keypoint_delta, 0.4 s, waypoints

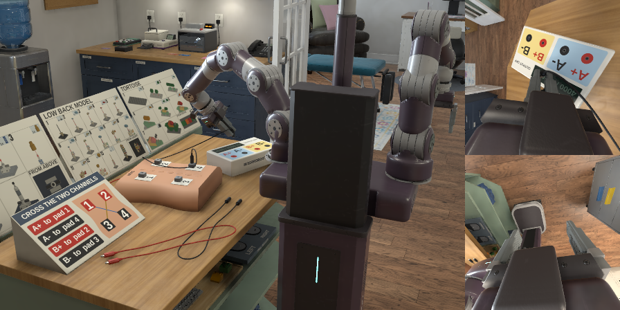R 667 546 1733, 0 100 0, 92 0 -40, 94. L -7 659 2028, 63 75 17, -45 54 -71, 12. Base. Camera 1600, 0 35 94, 100 0 0

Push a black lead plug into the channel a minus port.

R501500499499500500499500500 L522500484516488476496512468 B500500500
